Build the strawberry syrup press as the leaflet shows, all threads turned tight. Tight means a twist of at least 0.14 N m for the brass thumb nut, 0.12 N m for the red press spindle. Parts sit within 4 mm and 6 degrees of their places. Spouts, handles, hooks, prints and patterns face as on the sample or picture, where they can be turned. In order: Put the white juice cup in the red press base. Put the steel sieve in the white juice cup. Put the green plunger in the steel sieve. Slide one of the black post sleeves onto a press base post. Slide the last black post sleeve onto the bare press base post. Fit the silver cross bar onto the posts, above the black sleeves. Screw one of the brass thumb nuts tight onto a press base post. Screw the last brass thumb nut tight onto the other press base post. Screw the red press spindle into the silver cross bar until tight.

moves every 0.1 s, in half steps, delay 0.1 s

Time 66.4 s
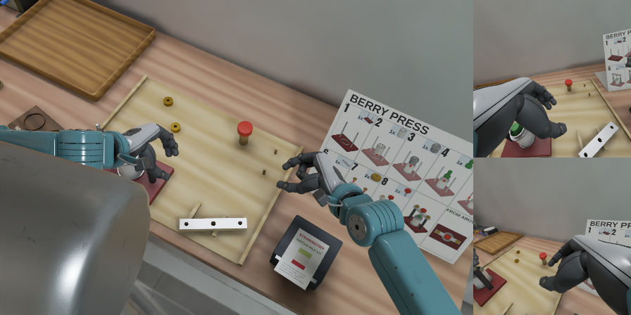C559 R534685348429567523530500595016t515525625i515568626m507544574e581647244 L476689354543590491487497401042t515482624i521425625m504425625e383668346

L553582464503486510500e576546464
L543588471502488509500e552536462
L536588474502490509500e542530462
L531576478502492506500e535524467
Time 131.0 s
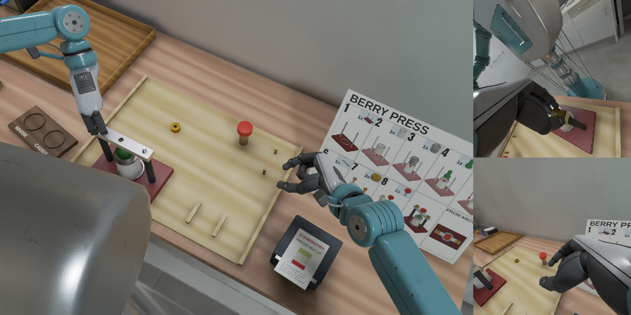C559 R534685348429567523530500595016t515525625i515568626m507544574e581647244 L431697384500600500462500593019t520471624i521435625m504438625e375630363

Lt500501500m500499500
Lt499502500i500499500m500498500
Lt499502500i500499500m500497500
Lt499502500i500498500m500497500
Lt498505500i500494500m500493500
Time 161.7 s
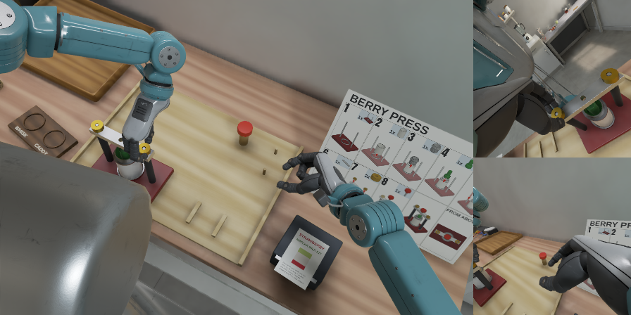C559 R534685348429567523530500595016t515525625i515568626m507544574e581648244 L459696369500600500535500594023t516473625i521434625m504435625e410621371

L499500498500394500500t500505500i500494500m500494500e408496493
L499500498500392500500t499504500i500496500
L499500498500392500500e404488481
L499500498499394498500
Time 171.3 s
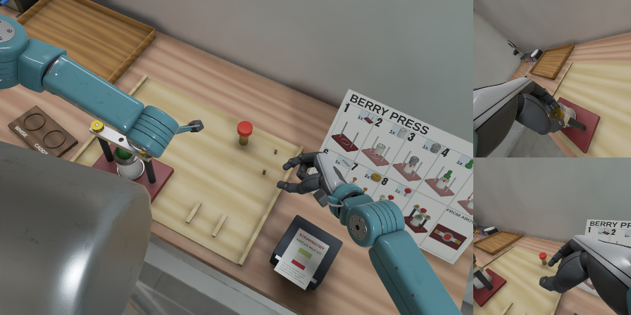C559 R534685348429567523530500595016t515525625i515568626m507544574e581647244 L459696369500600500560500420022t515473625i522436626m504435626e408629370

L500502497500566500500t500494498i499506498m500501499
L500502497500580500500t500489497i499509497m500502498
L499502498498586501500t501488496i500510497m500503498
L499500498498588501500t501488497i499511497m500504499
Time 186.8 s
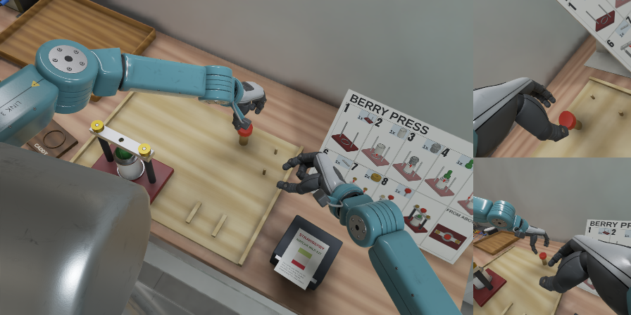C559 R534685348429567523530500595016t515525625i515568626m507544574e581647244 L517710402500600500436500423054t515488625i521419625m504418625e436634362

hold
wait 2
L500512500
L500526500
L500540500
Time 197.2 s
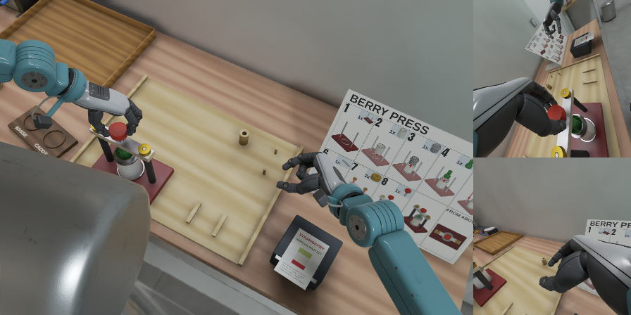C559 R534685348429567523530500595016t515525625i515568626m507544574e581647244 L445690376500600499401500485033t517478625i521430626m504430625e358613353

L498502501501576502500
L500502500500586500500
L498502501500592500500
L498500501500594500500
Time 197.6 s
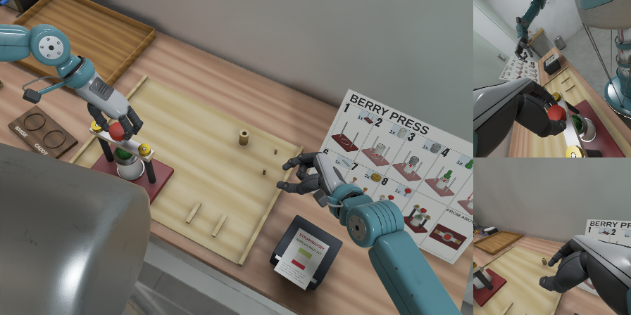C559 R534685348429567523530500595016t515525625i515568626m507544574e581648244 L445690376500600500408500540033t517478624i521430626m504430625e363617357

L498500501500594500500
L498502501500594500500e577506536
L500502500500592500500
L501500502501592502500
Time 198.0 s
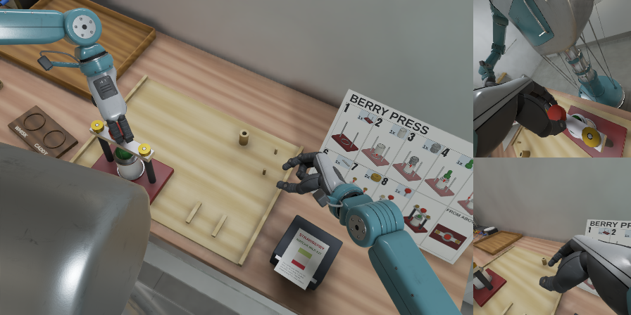C559 R534685348429567523530500595016t515525625i515568626m507544574e581648244 L444690376501600500452501588033t517478624i521430626m504430625e377619365

L501500502501594502500t499488498i499509498e578500522
L501500502501590502500
L501500502501576502500e564492513
L501500502501556502500
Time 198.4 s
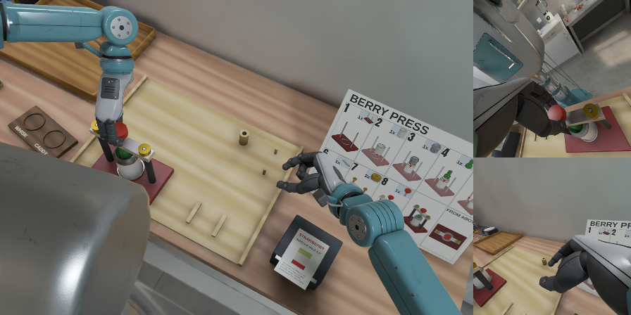C559 R534685348429567523530500595016t515525625i515568626m507544574e581647245 L444690376501600500514500599033t517478625i521430626m504430625e392620369

L501500502501530502500
hold
Lt498488498
hold
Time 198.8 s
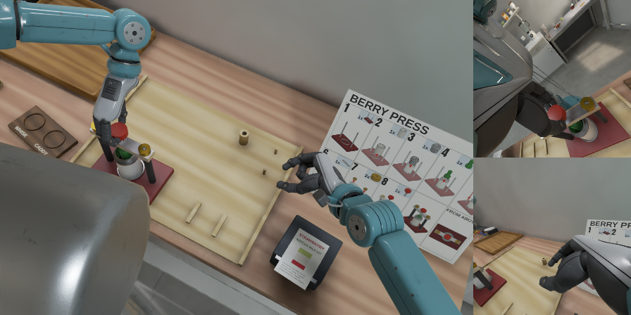C559 R534685348429567523530500595016t515525625i515568626m507544574e581647244 L444690376501600499532500595033t517478625i521430626m504430625e397619370

Lt498489498i500508498m500504499
L503500500501504502500t499495499i500503499m500502499
L503500500501506502500t501500500i500499500m500499500
L503500500501488502500t500501500e497496500
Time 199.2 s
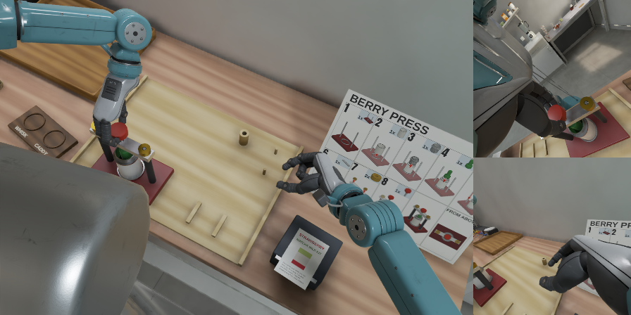C559 R533685348429567523530500595016t515525625i515568626m507544574e581647244 L444690376500600500534500594034t516478625i521430625m504429625e397619370

L500500500500458500500t500502500i500499500m500498500
L500502500500428500500t499503500i500498500m500498500
L499502498500406500500t500504500i499496500m500496500e430502486
L500500500500394500500t499504500i500494500m500496500
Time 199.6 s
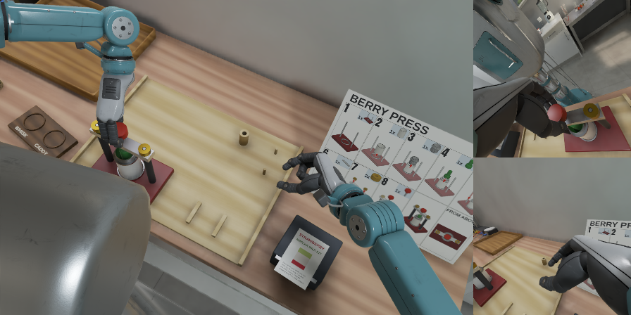C559 R534685348429567523530500595016t515525625i515568626m507544574e581647244 L445691376500600500498500600039t517481625i521427626m504427625e392619369

L500500500500390500500t499502500i500496500e411494471
L499500498500390500500i500499500
L499500498500392500500m500499500
L499500498499396498500e424492458
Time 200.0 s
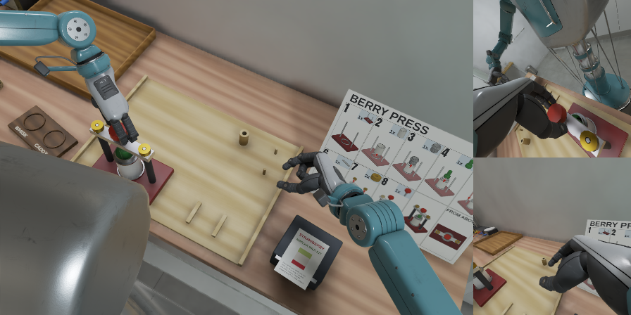C559 R534685348429567523530500595016t515525625i515568626m507544574e581647244 L445691376499600500427499568045t516483625i521423626m504424625e375618364

L500500500500402500500
L502500499500412500500
L502500499500422497500
L502500499500430497500
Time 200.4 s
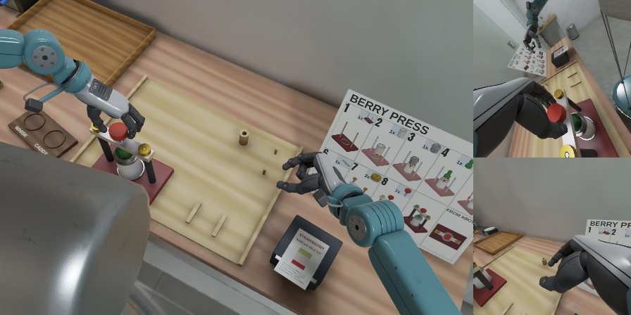C559 R534685348429566523530500595016t515525625i515568626m507544574e581647244 L445691376499600500400499501045t516484625i521423626m504423625e359616354

L502500499500434500500e478510482
L502500499498432501500
L501500502500430500500
L500500503502430499500
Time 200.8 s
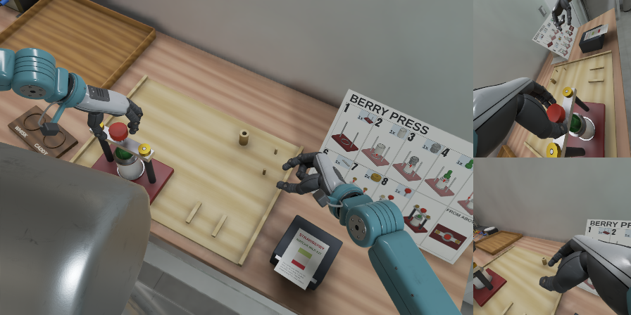C559 R534685348429567523530500595016t515525625i515568626m507544574e581648244 L445691376499600499409499460045t516484625i521423626m504423625e357618352

L501500502500420500500
L502500503500408500500
L502500503502398499500e563514545
L502500503502394499500
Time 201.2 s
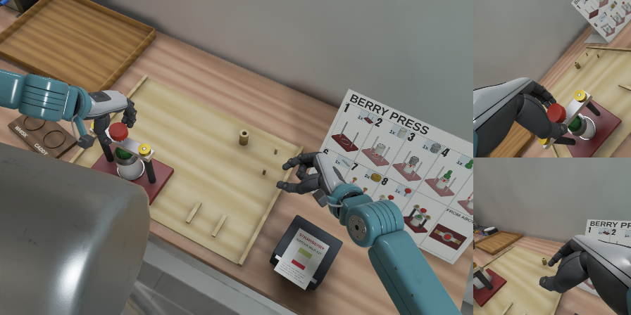C559 R534685348429567523530500595016t515525625i515568626m507544574e581647244 L445691376499600499448499415045t516484625i521423626m504423625e360620355

L501500502500390500500e602514555
L501500502501390502500t499498500i500501500m500501500
L500500500501400502500t499494500i500506500m500505500
L500502500500418503500
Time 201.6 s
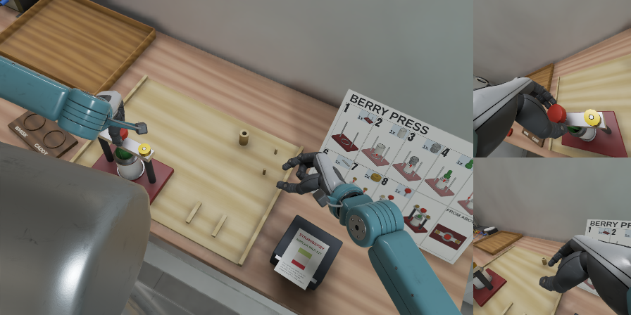C559 R534685348429567523530500595016t515525625i515568626m507544574e581647245 L445691376501600500523500403044t515483625i521424626m504423625e379624365

L499502498500450503500t500494500i500506500m500505500
L500500500498486501500t500499500m500505500
L500500500500516500500i500501500m500505500e489488499
L500500500500538500500t501496499i500504499m500501499
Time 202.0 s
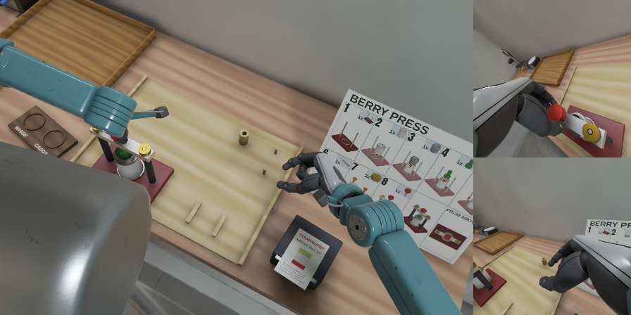C559 R534685348429567523530500595016t515525625i515568626m507544574e581647244 L445691376500600500548500413036t515479625i521428626m504429626e388627368

L502500499500560500500t501490498i500506499
L499502498500578500500t501489498i500507499m500501499
L499500498500588500500
L500500500500590500500t501489498i500508498m500503499e416478461
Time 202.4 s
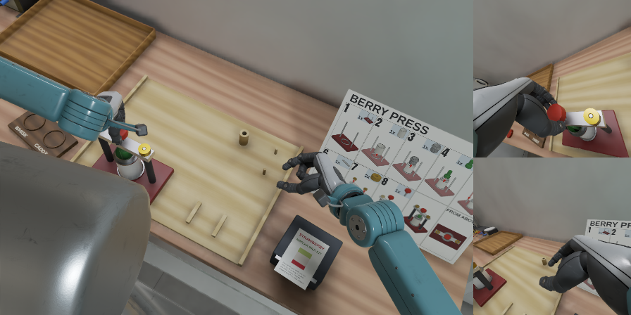C559 R534685348429566523530500595016t515525625i515568626m507544574e581647244 L445691376500600500496500400034t515478625i521429626m504429625e374624363

L500500500499590498500t500488498
L500500500499590498500t500487497i500509498m500503499
L499502498500590500500t501487497
L499502498500590500500
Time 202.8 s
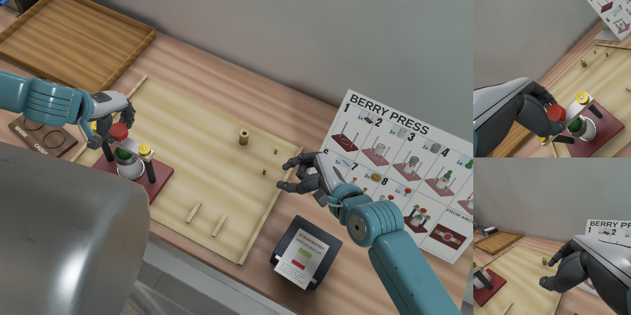C559 R534685348429566523530500595016t515525625i515568626m507544574e581647244 L445691376499600500436500423033t514477624i522429626m504429625e360620354

L500500500499584498500
L500500500499574498500
L500500500500568500500e504484505
L500500500500566500500
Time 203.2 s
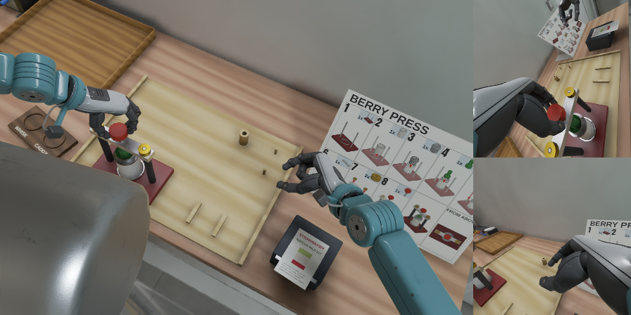C559 R534685348429567523530500595016t515525625i515568626m507544574e581647244 L445691376500600499407500463033t514477624i522429626m504429625e356619352

L500500500500566500500
L500500500500570500500e520514515
L500500500500580500500
L500500500500588500500
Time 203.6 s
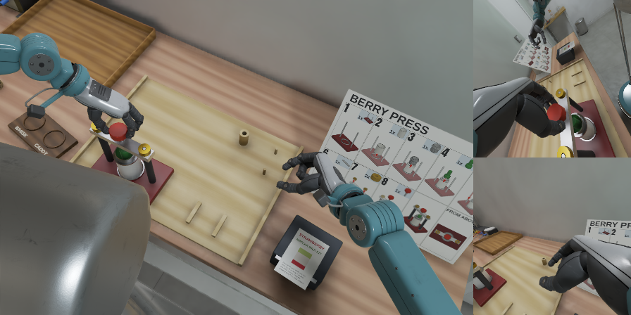C559 R534685348429567523530500595016t515525625i515568626m507544574e581647244 L445691376500600500401500511033t515477624i522429626m504429625e359618354

L502500499500590500500
L502500499500590500500
L500500500500592500500
L500500500500592500500
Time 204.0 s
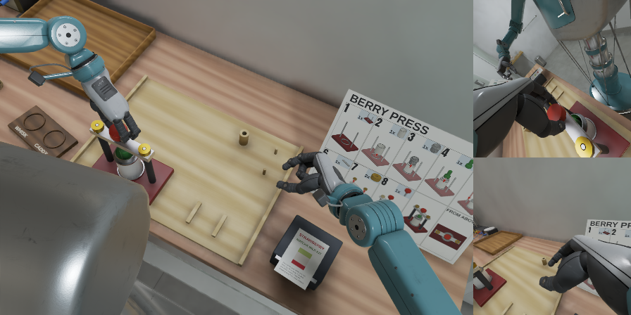C559 R534685348429567523530500595016t515525625i515568626m507544574e581647245 L445691376500600500427500569033t515477624i522429626m504429625e370621361

L502500499500590500500e579500532
L502500499500590500500
L502500499501592502500
L502500499501588502500e568494515
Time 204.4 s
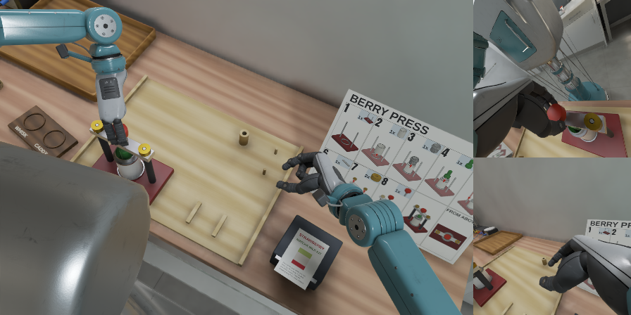C559 R534685348429567523530500595016t515525625i515568626m507544574e581648245 L445691376501600499492501600033t515478624i522429626m504429625e389623368

L500500500501574502500
L500500500501554502500e541486506
L500500500501530502500
hold
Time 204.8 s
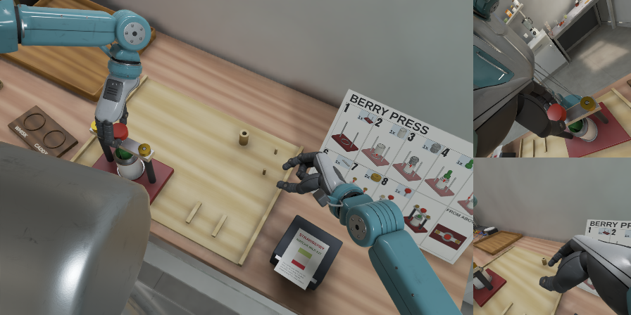C559 R534685348429567523530500595016t515525625i515568626m507544574e581647244 L445691376500600499532501595033t516478624i522429626m504430625e398621370

hold
hold
L500500497502504499500t500492499i499506499m501502500
L499500498502502499500t500498500i500501500m500501500
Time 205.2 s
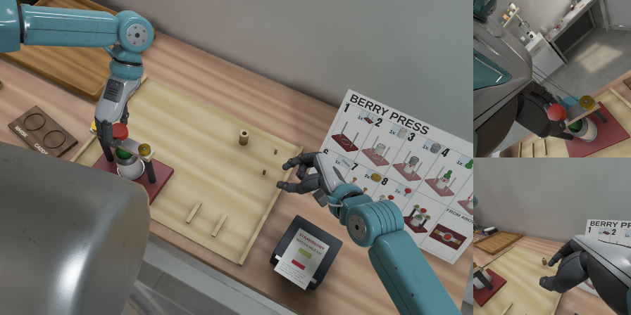C559 R534685348429567523530500595016t515525625i515568626m507544574e581647244 L445691376500600500534500594034t516478624i522429626m504430625e398620370

L500500500500480500500t500501500i500499500m500499500
L500500500500450500500t500501500i500498500m500498500
L500500500500420500500t500501500i500498500m500497500
L499500498500400500500t500502500i500497500m500497500e422500482
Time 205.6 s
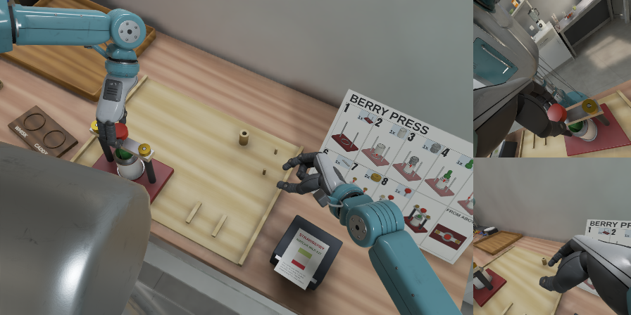C559 R534685348429566523530500595016t515525625i515568626m507544574e581647244 L445691376500600500502500600038t515480625i522427626m504428625e391621369

L499500498500392500500t500504500i500495500m500496500
L500500500500392500500i500496500
L500500500500392500500t500502500e413492464
L500500500500392500500i499500500m500499500
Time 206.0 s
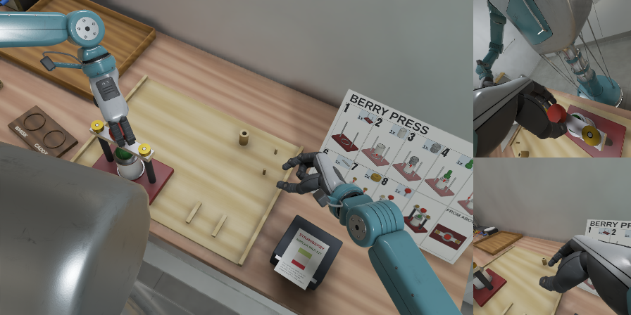C559 R534685348429566523530500595016t515525625i515568626m507544574e581647244 L445692376499600500438499579045t515483625i522423626m504424625e378621365

L500500497499396498500
L500500497499402498500
L500500500500414500500e454488467
L503498500502424499500
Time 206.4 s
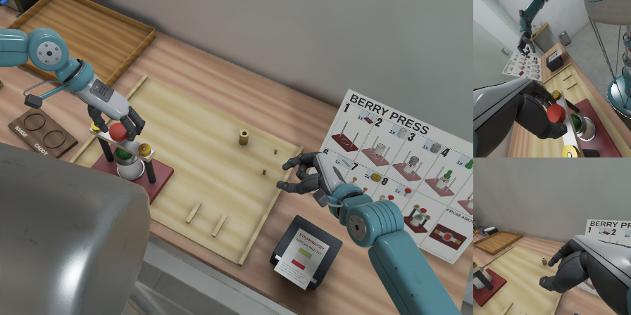C559 R534685348429567523530500595016t515525625i515568626m507544574e581648244 L445692376499600500401499517045t515483625i521423626m504423625e362619356

L502498499500430497500
L502500499499432498500
L500500500500432500500
L501500502500430500500
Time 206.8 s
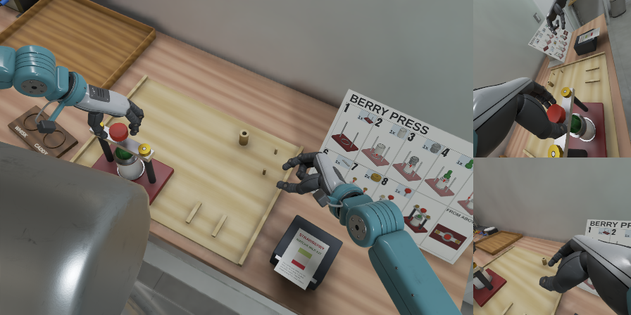C559 R534685348429567523530500595016t515525625i515568626m507544574e581647244 L445692376499600500405499467045t515483625i521423626m504423625e357618352

L501500502500426500500
L501500502500416500500
L501498504502404499500
L502498503502396499500e568516548
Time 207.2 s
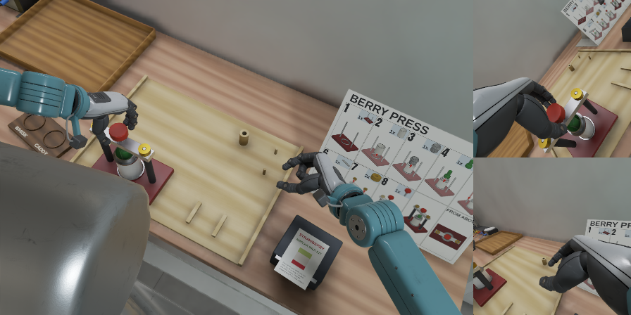C559 R534685348429567523530500595016t515525625i515568626m507544574e581647244 L445692376499600499438499422045t515483625i521423626m504423625e358621353

L502500503500392500500
L501500502501390502500
L500500500501394502500t500496500i500505500m500503500e600520543
L500500500501410502500t500494500i500506500m500505500
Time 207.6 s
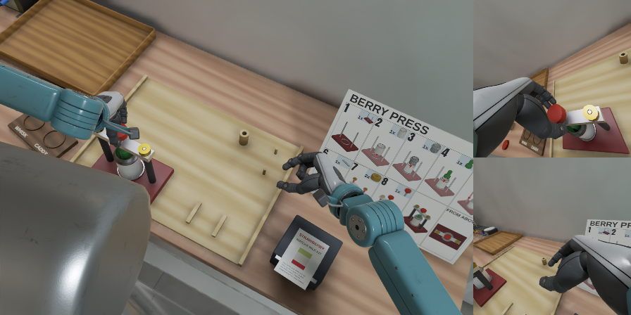C559 R534685348429567523530500595016t515525625i515568626m507544574e581647244 L445691376501600500511500401045t515483625i521423626m504423625e375625363

L500500500500432503500i500506500
L499502498498468501500t500495500i500507500m500505500
L499502498498502501500t500499500i500502500m500505500
L499502498500530500500t500497499i500504499m500501500
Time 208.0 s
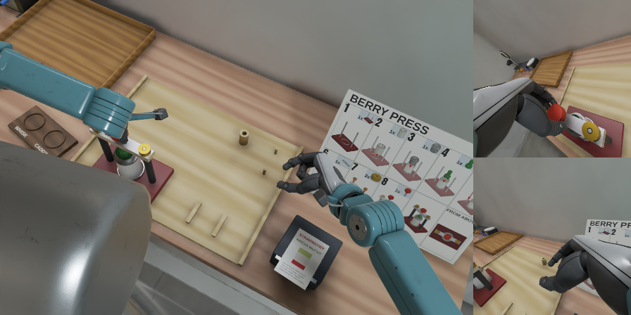C559 R534685348429567523530500595016t515525625i515568626m507544574e581647244 L445691376500600500547500412035t515479625i521429626m504429625e388629367

L499502498500550500500t500492498i500506498m500501499
L499502498498568501500t500487497i500509497m500502498e441478483
L502500499498582501500i500509498m500503499
L500500500500590500500i499510498
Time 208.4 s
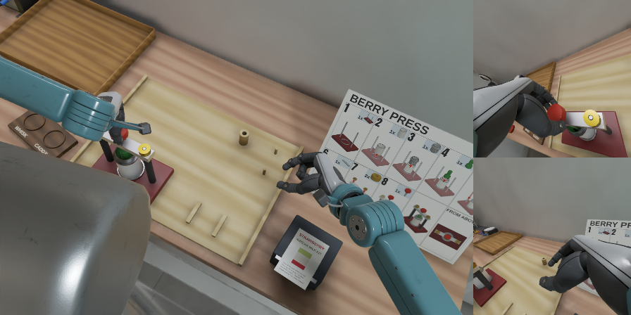C559 R534685348429566523530500595016t515525625i515568626m507544574e581647244 L445691376499600500510500400034t515478624i521429625m504429625e380626365

L499500498499590498500
L499500498499590498500
L499500498499590498500e438480457
L499502498499590498500
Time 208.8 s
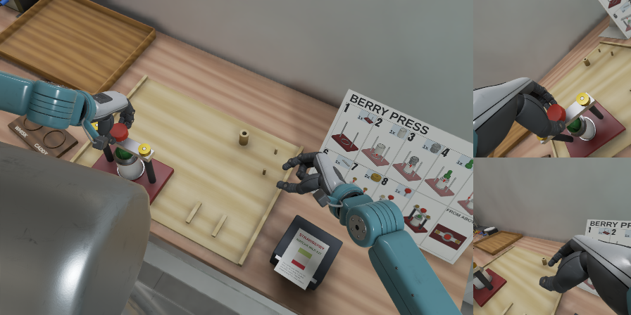C559 R534685348429566523530500595016t515525625i515568626m507544574e581647244 L445691376499600500447499415033t515477624i521429625m504429625e363623357

L499502498499588498500
L497500500499578498500e487478490
L498500501500570500500
L498500501500566500500
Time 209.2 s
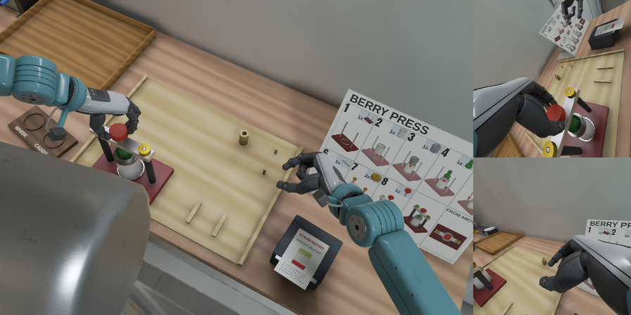C559 R534685348429567523530500595016t515525625i515568626m507544574e581647244 L445692376500600499409499459033t514477624i521429625m504429625e357619352

L498500501500566500500
L501500502500566500500e520512515
L501502502500574500500
L500500500500584500500
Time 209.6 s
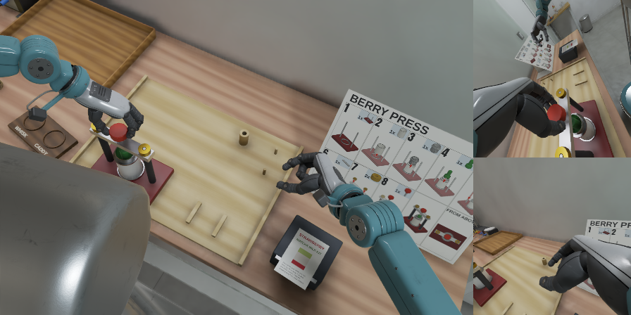C559 R534685348429567523530500595016t515525625i515568626m507544574e581647244 L445692376499600500400499506033t515478624i521430625m504429625e359618354

L500500500500590500500
L500500500500590500500
L501500502500590500500
L503500500500590500500
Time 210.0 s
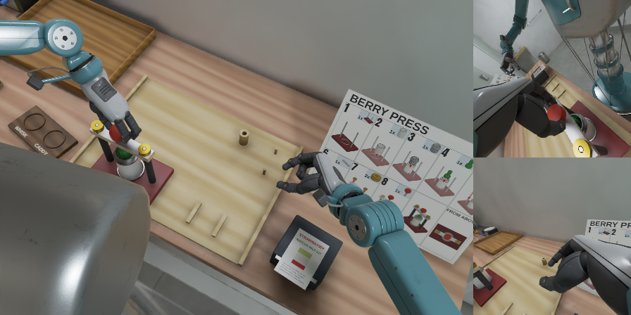C559 R534685348429567523530500595016t515525625i515568626m507544574e581648244 L445692376500600500423500563033t515478624i521430625m504429625e368621360

L502500499500590500500e577504534
L502500499500592500500
L503500500501592502500
L503500500501590502500e576498519
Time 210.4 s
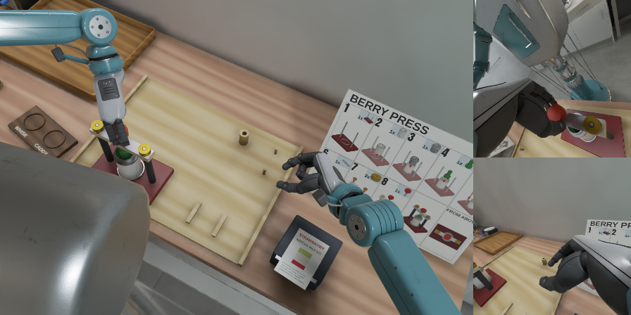C559 R534685348429567523530500595016t515525625i515568626m507544574e581648245 L445692376501600500485500599033t516478624i521430625m504430625e387622368

L502500499501580502500e568486515
L502500499501566502500
L502500499500542503500
L502500499500520503500
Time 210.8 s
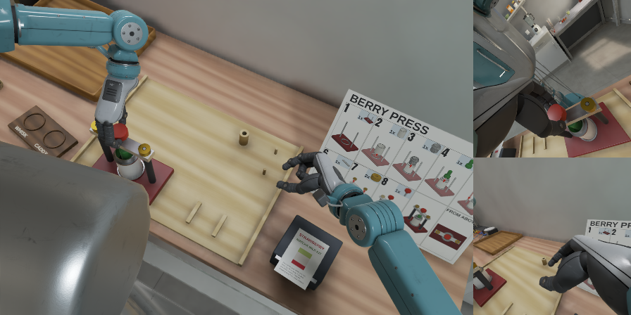C559 R534685348429567523530500595016t515525625i515568626m507544574e581647245 L445692376501600500528500596033t516478624i521430625m504430625e396621370

hold
hold
L502500499500504500500t499492499i500506499
Lt500498500i500501500m500501500
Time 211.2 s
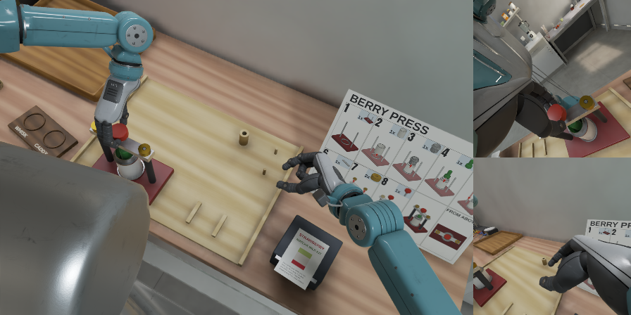C559 R534685348429567523530500595016t515525625i515568626m507544574e581647244 L445692376500600499533500594033t516478624i521430625m504430625e398621370

L502500499501480502500t500501500i500499500m500499500
L502500499501450502500t500501500i500499500m500498500
L502500499501420502500t500502500i500498500m500497500e443500489
L499500498500402500500t500502500i500498500m500497500
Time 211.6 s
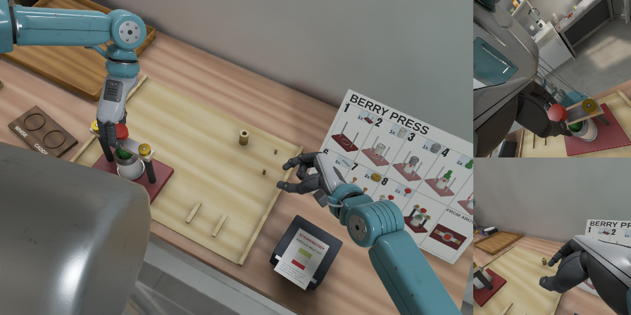C559 R534685348429567523530500595016t515525625i515568626m507544574e581647244 L445692376500600500511500599037t516480625i521428626m504428625e395621370

L499500498500394500500t500504500i499496500m500496500e412496475
L499502498500394500500
L500500500500394500500t499502500i500497500
L500500500500394500500m500499500e413490457
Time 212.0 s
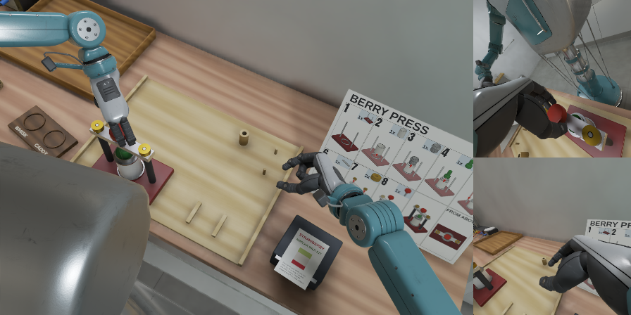C559 R534685348429567523530500595016t515525625i515568626m507544574e581647244 L445692376499600500439499579044t516483625i520424626m504424625e378621365

L499500498499396498500
L499500498500400500500
L500500500500412500500
L503498500500424497500
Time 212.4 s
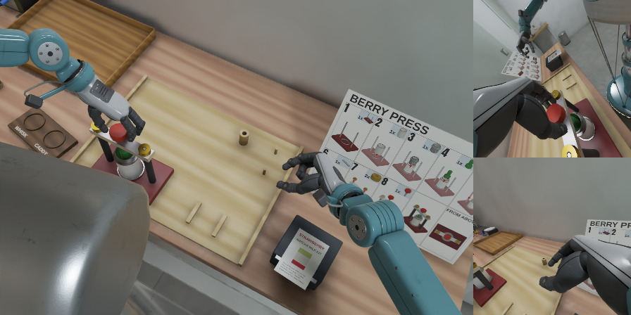C559 R534685348429567523530500595016t515525625i515568626m507544574e581647244 L445692376499600500401499511046t515484625i521423626m504424625e360619355

L502500499499432498500
L502500499500434500500
L500500500500432500500
L501498502500432500500
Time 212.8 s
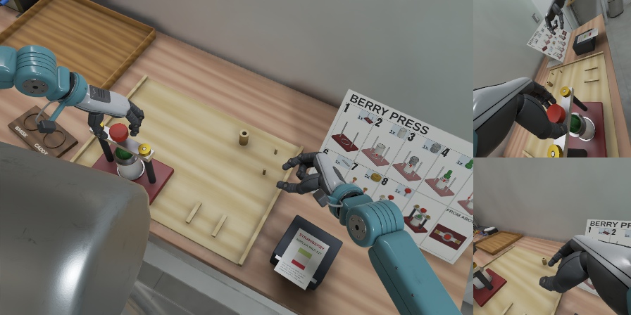C559 R534685348429567523530500595016t515525625i515568626m507544574e581647244 L445692376499600500405499469046t515484625i521423626m504424625e357619352

L501500502500426500500
L501500502502414499500
L502500503502404499500e546510535
L502498503502396499500
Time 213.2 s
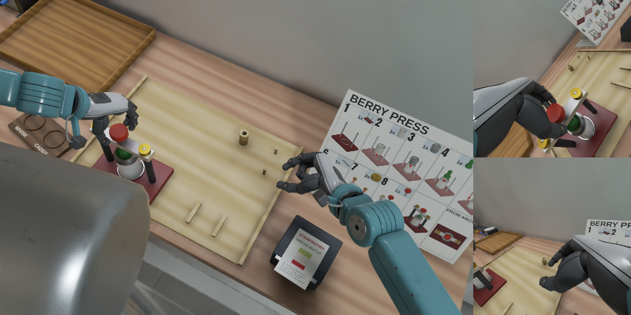C559 R534685348429567523530500595016t515525625i515568626m507544574e581647244 L445692375500600499437499422046t515484625i521423626m504424625e358621353

L501498504501392502500
L500500503501392502500
L500500500501396502500t500495500i500505500m500504500e597522543
L500500500500412500500t500494500i500506500m500505500
